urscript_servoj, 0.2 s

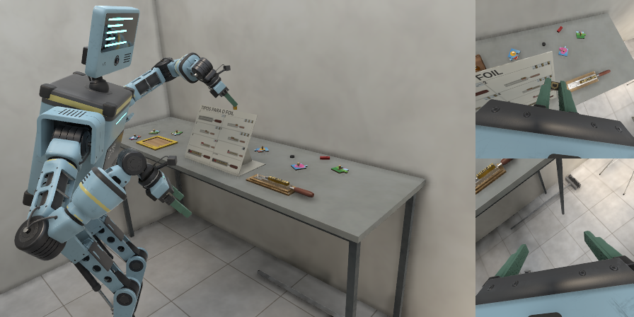R joints 8 56 29 138 -115 86 13, 399 -390 172, 58 16 -80, 27 -96 0, 110. L joints 140 42 -102 103 -104 79 71, 600 223 336, 60 10 -79, 16 -99 0, 16. Torso joints 443. Base. Camera 542 -1404 701, 3 93 -36, 100 -6 -6
servoj([0.1459, 0.9720, 0.5089, 2.4166, -2.0057, 1.4942, 0.2301]) # right
rq_move(0) # right
servoj([2.4378, 0.7292, -1.7720, 1.7891, -1.8196, 1.3788, 1.2358]) # left
rq_move(218) # left
set_torso([0.443])
set_base([0.000, 0.000, 0.0000])

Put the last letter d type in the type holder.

servoj([0.1427, 0.9694, 0.5062, 2.4150, -2.0092, 1.4919, 0.2275]) # right
servoj([2.3562, 0.7103, -1.7972, 1.7688, -1.8581, 1.2229, 1.1290]) # left
rq_move(236) # left
set_torso([0.444])
